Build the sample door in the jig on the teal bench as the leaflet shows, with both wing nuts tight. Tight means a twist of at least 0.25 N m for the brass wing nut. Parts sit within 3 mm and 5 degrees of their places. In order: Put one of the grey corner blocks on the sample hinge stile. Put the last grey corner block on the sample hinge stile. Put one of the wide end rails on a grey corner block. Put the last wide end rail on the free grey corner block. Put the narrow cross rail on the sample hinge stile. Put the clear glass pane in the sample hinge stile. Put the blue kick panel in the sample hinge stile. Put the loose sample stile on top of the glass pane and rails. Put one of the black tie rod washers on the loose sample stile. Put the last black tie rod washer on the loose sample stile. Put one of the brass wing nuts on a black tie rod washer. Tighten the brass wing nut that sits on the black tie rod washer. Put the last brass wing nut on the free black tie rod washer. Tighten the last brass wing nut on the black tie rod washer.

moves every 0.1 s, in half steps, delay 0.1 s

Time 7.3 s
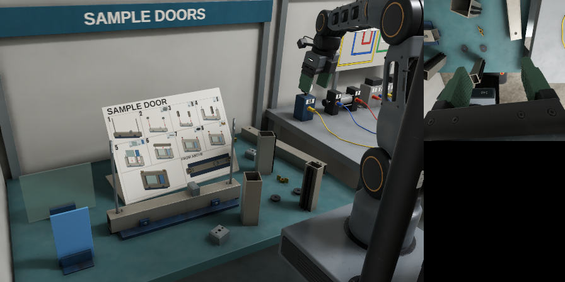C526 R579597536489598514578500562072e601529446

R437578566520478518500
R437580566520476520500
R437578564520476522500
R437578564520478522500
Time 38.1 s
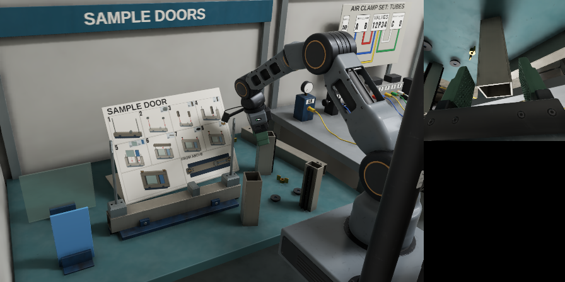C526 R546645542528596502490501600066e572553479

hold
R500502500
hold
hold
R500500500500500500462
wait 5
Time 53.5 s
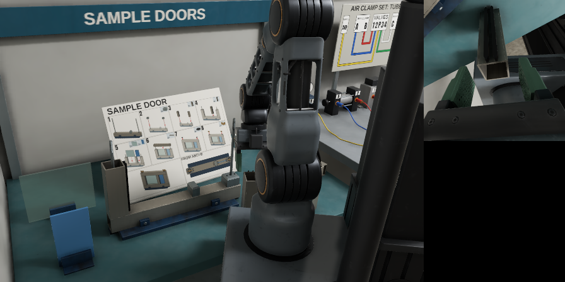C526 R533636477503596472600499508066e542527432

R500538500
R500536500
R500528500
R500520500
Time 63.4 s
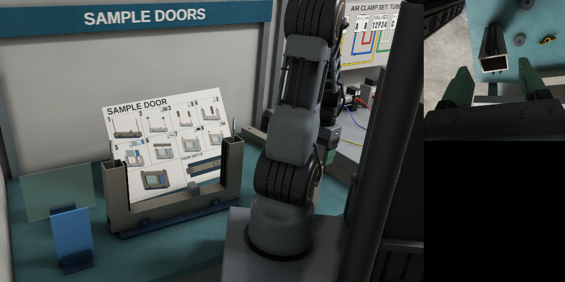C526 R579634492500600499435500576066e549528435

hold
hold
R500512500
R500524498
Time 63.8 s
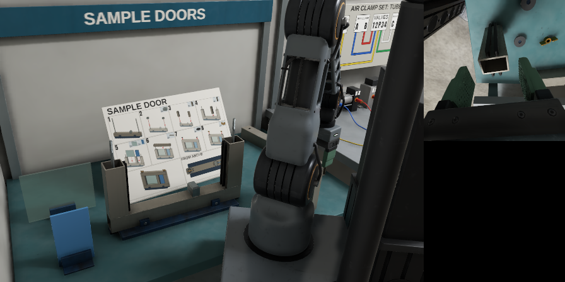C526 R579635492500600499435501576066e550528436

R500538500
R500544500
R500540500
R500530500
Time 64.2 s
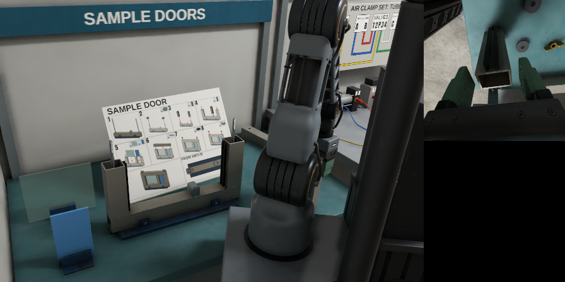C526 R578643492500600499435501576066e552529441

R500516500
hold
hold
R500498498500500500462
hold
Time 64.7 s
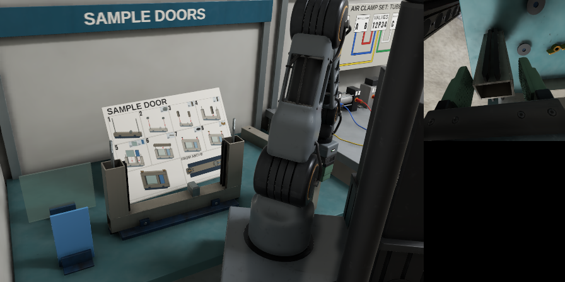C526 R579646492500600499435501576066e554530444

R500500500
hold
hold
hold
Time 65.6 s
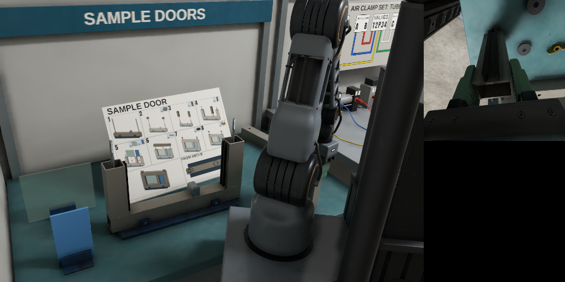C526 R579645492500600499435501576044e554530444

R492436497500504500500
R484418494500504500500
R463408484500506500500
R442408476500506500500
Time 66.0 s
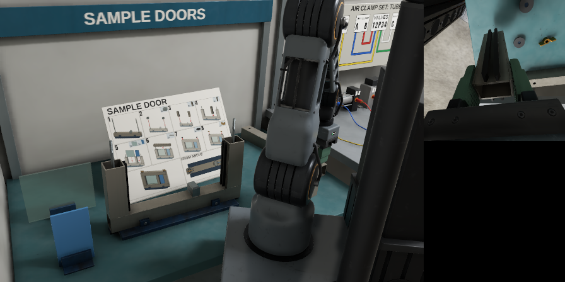C526 R576630491500600499437501578044e548528434

R417426466500506500500
R400450458500506502500
R390470457500506502500
R385482462500508502500
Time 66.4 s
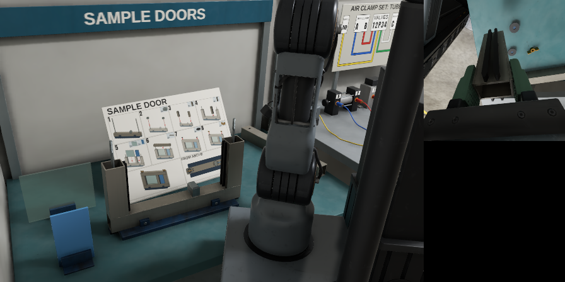C526 R557616483501600500441501581044e540528412

R380486474498508502500
R379488484498506502500
R376488496500506502500
R377486508500506502500
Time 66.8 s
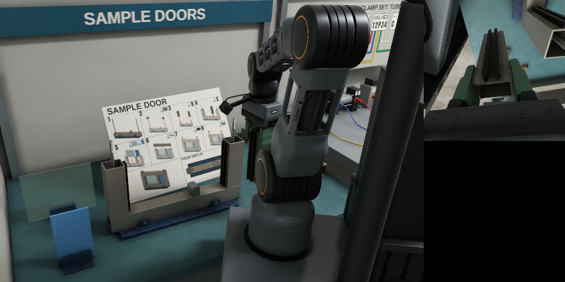C526 R532613478502600499445501584044e547530401

R377488520500506502500
R381494528500508502500
R391506529500506502500
R403518525500506502500
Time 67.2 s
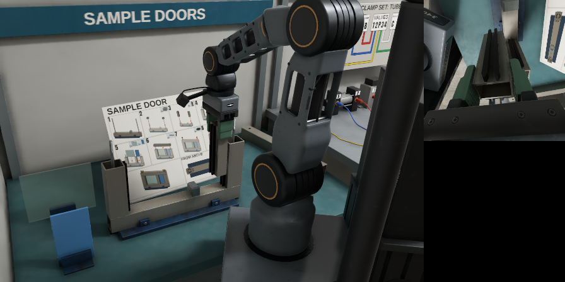C526 R506611483502600500450501587044e548527415

R430534519
R457544512500504502500
R479542506
R492532501
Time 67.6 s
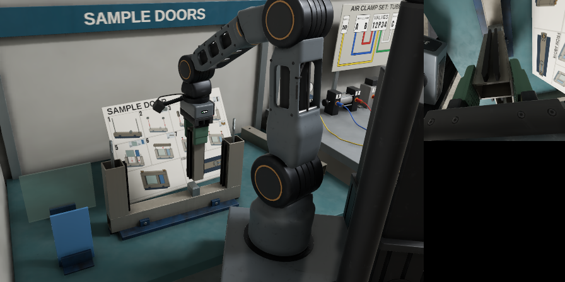C526 R493619486501600499453501588044e540527428

R498516500
hold
R500500502
hold
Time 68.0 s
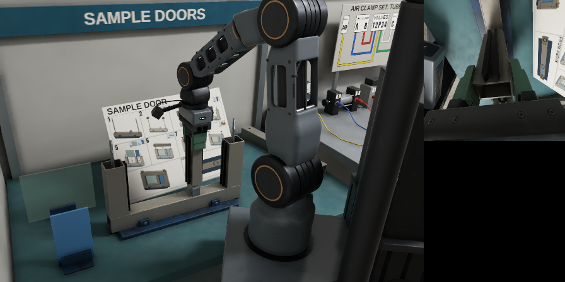C526 R492622486501600499453501588044e538527430

R500500500
R498502500
R498506500
R498514500
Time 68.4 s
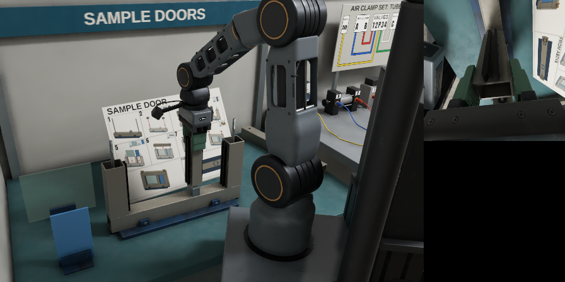C526 R492623486501600499453501588044e538527431

R500518498
R500518500
R500518500
R500520500
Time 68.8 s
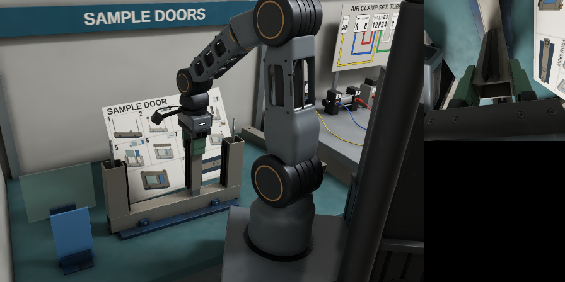C526 R492627486501600499453501588044e536528432

R500520500
R500518500
R500516500
R500510500
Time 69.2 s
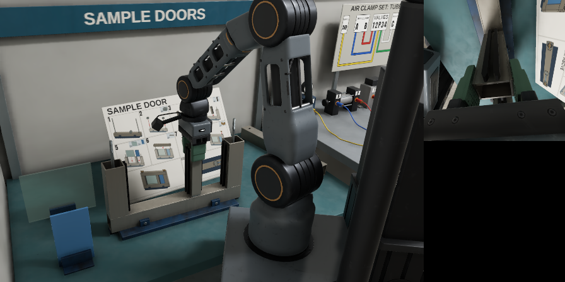C526 R492632486501600499453501588044e534528435

hold
hold
R500498500
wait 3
R500500500500500500514
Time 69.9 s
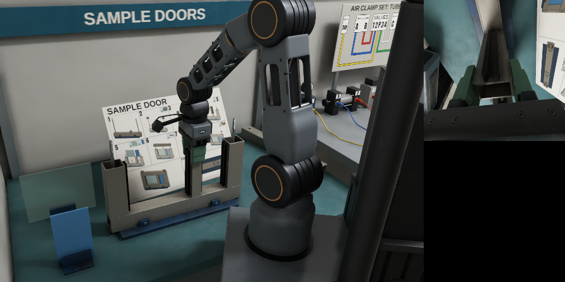C526 R492632486501600499453501588044e534528435

hold
hold
hold
hold
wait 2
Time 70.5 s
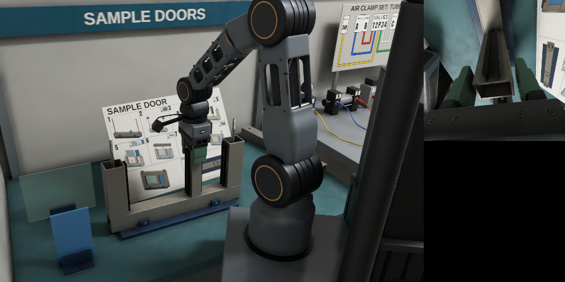C526 R492632486501600499453501588058e534528435

hold
R500482500
R500460500
R496436498
R486422499
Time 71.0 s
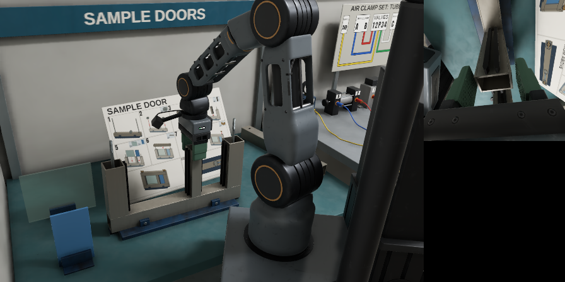C526 R492628486501600500453501588058e536528433

R456418496
R425426491
R397452486
R383484484
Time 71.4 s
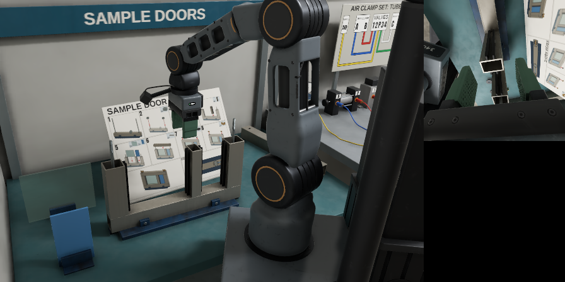C526 R483611485501600500453500588058e538527429

R377508484
R375522484
R379530484
R379536484
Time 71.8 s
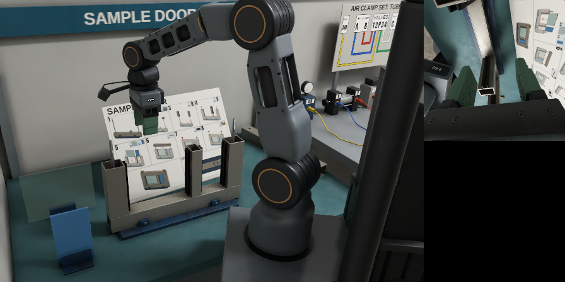C526 R457610481501600500453501588058e523531437

R379538484
R379540484
R381540484
R383542484
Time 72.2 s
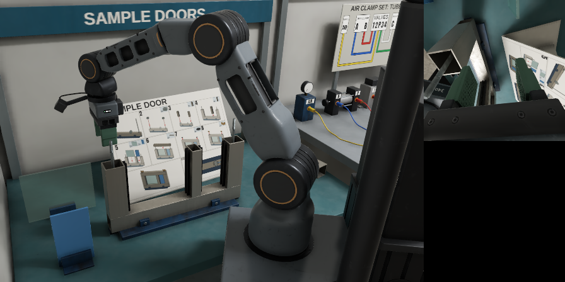C526 R431618478502600500453501588058e503541443

R391542485
R403540486
R421538488
R440538492
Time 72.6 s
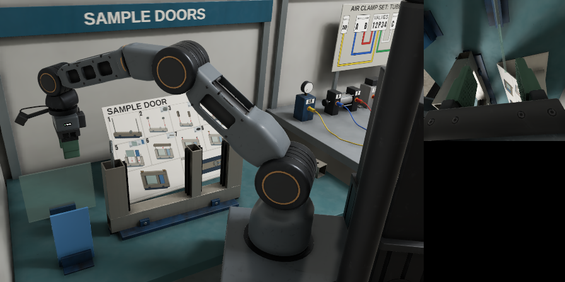C526 R408626475502600500453501588058e485558446

R464536494
R486530499
R498516500
R500508500
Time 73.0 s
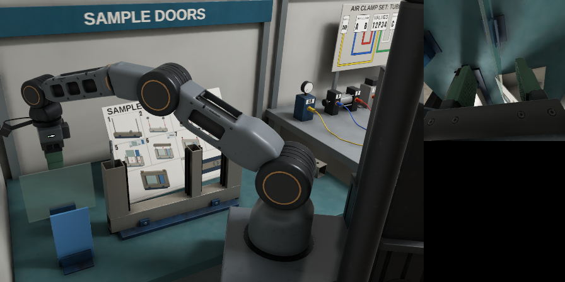C526 R399633473501600500453501588058e478568446

hold
hold
R500512500500500500469
R500524500
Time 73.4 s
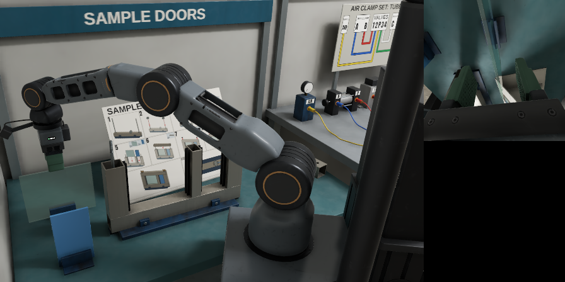C526 R399634473501600500453500588058e478569446

R500536500
R500542500
R500538500
R500530500
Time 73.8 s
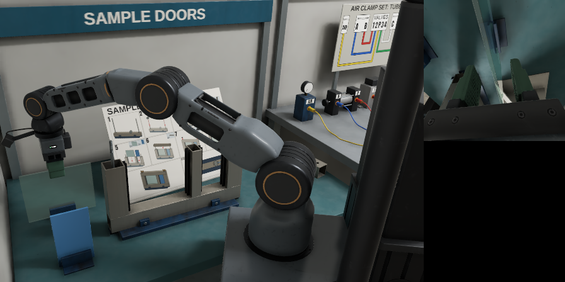C526 R399641473501600500453501588041e477571447

R500514500
R500504500
hold
hold
R500500502500500500473
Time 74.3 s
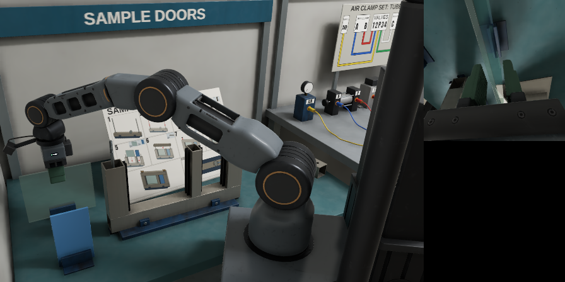C526 R399645473501600500453500588027e476572447

hold
R500500500
hold
hold
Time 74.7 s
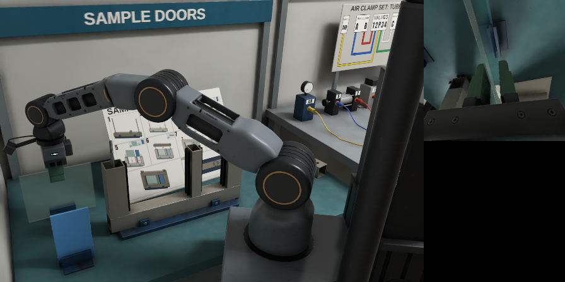C526 R399645473501600500453501588012e476572447

hold
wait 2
R500496500
R500480500
R500458500
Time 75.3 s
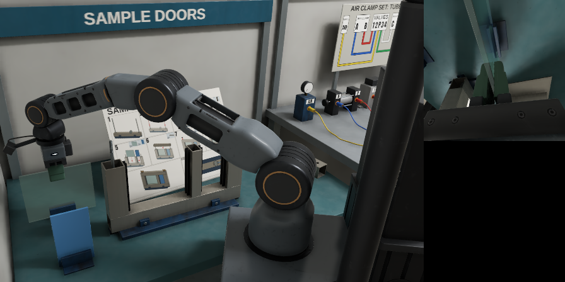C526 R399645473501600500453501588005e476572447

R502430500
R504408504
R513392513
R526388525502500498500
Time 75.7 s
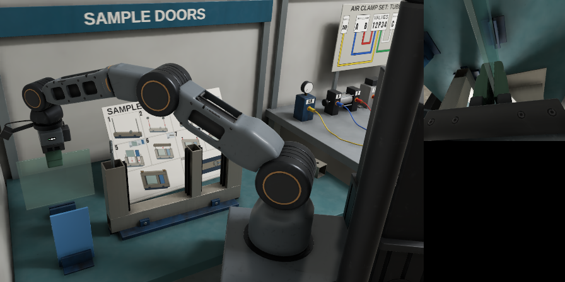C526 R400629474501600500453501588005e480566447

R544396541
R561408556
R575430570
R585450575500500498500
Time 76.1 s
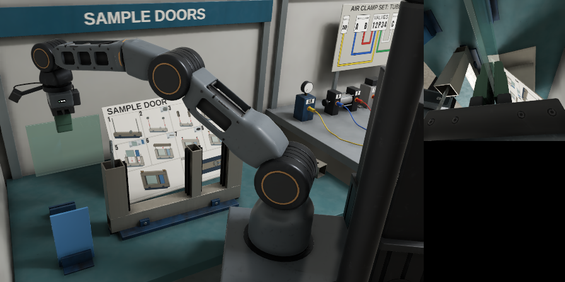C526 R408609482502600501453500588005e486558449

R598458566
R606460549
R613458517502500498500
R612460485
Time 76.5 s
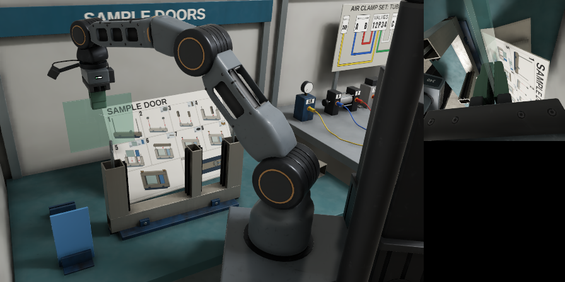C526 R429600496502600501453500588005e500546451

R605462452
R597464431500500498500
R584470424500500496500
R574478427
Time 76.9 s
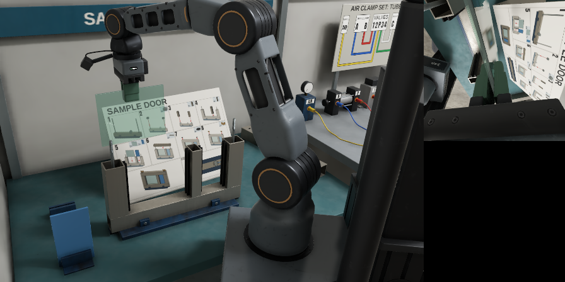C526 R452592488503600502453500588005e520532439

R560488440
R549498451
R529510469
R511520487
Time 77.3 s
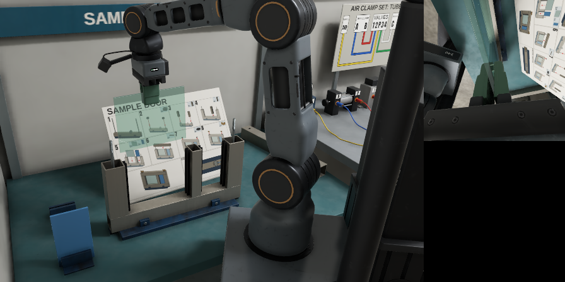C526 R466589475504600502453500588005e535527429

hold
R500504500
hold
hold
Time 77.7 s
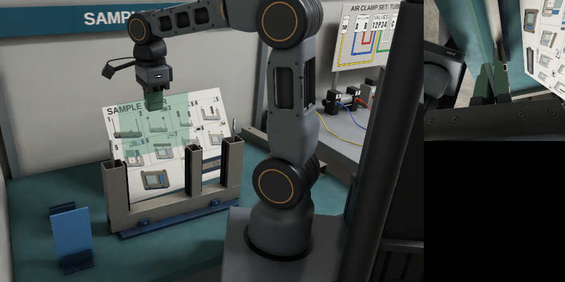C526 R468592473504600502453500588005e537527428

hold
R500502498
R498506498
R498508500
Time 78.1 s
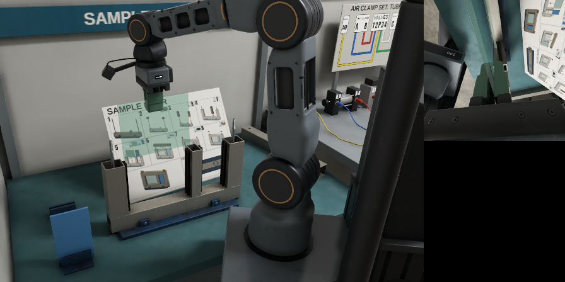C526 R467592473504600502453500588005e537527428

R500508500
R498506498
R494504497
R496506498
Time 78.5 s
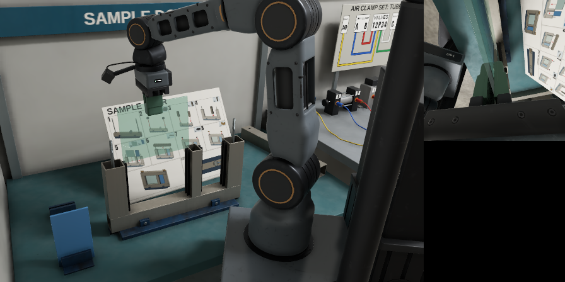C526 R467594473504600502453500588005e536527428

R498508500
R500506500
hold
hold
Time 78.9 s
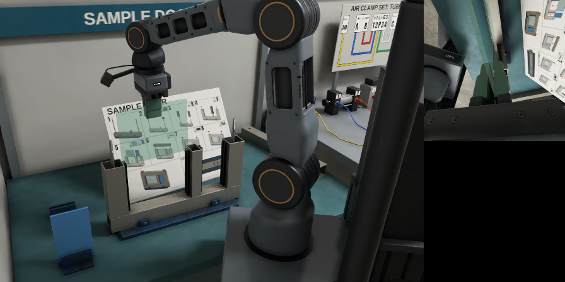C526 R467596473504600502453500588005e535527428

R502498500
R506508503498500504500
R510522505495500508500
R508532503
R502538500
